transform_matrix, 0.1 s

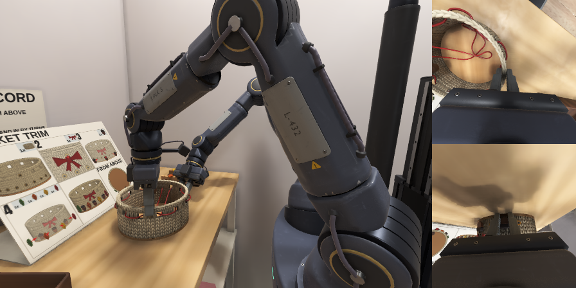R 490 -117 17, 18 69 -70, -97 26 0, 17. L 482 81 85, 0 0 -100, -39 92 0, 11. Base. Camera 213 520 347, 22 -95 -20, -97 -23 1
right matrix: -0.183 -0.967 0.179 0.490 -0.681 0.256 0.686 -0.117 -0.709 0.004 -0.705 0.017; gripper: 0.017
left matrix: -0.919 -0.395 0.005 0.482 -0.395 0.919 0.003 0.081 -0.006 0.001 -1.000 0.085; gripper: 0.011
base: 0.000 0.000 0.000

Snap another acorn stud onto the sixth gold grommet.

right matrix: -0.182 -0.968 0.176 0.490 -0.681 0.253 0.687 -0.117 -0.709 0.005 -0.705 0.016; gripper: 0.027
left matrix: -0.917 -0.399 0.002 0.482 -0.399 0.917 0.001 0.082 -0.003 0.000 -1.000 0.086; gripper: 0.000
